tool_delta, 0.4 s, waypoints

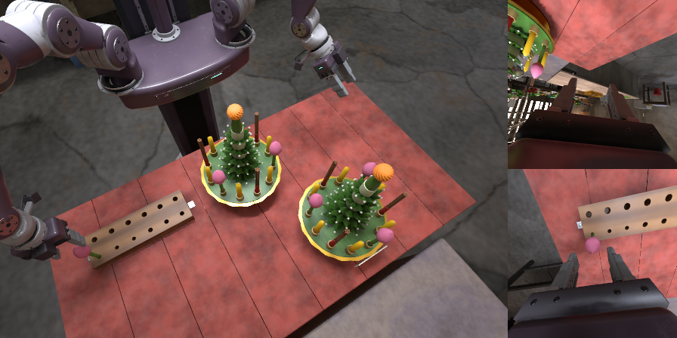R -481 689 137, 0 100 -1, 87 0 50, 54. L 278 592 598, 65 68 -34, 48 -1 88, 56. Base. Camera 1662, 0 89 47, 100 0 0

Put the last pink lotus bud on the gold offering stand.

R500501560 L500500500 B500500500
